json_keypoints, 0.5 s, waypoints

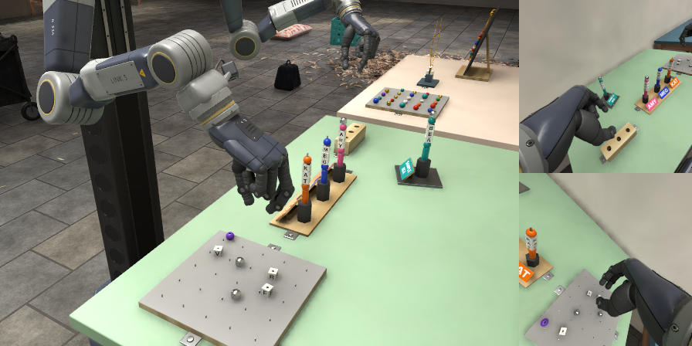R 528 -293 135, 0 0 -100, 99 17 0, 23, tips 15 28 124, 23 66 125, 6 66 126, -10 40 66, -21 40 59. L 451 302 205, 1 -41 -91, -93 33 -15, 18, tips 15 -23 124, 15 -71 126, 6 -43 74, -10 -40 66, -21 -39 59. Base. Camera 824 -792 487, -45 76 -47, 86 51 0
{"right": {"points": [529.0, -292.8, 255.4, 507.5, -296.4, 135.5, 549.4, -289.1, 135.3], "thumb": [14.8, 28.2, 124.2], "index": [23.5, 65.6, 125.4], "middle": [6.0, 65.8, 125.6], "ring": [-9.6, 39.9, 66.0], "little": [-21.0, 39.6, 59.5]}, "left": {"points": [450.2, 351.0, 314.2, 432.9, 307.9, 201.9, 468.8, 295.4, 207.8], "thumb": [15.2, -23.4, 124.2], "index": [15.3, -70.5, 125.6], "middle": [6.3, -43.2, 74.1], "ring": [-9.8, -40.0, 66.2], "little": [-21.1, -38.8, 59.5]}, "base": [0.0, 0.0, 0.000]}

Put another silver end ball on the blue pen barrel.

{"right": {"points": [529.9, -370.1, 179.0, 509.0, -376.1, 59.1, 549.6, -363.7, 58.9], "thumb": [14.0, 29.0, 125.0], "index": [23.5, 66.1, 125.4], "middle": [6.0, 65.9, 125.5], "ring": [-9.6, 39.8, 66.0], "little": [-20.8, 39.6, 59.6]}, "left": {"points": [450.1, 350.8, 314.3, 432.7, 307.7, 202.0, 468.9, 295.1, 207.9], "thumb": [15.1, -23.0, 124.1], "index": [14.9, -69.9, 124.8], "middle": [6.3, -43.3, 74.3], "ring": [-9.9, -40.0, 65.9], "little": [-20.8, -38.8, 59.5]}, "base": [-0.3, 0.0, 0.000]}
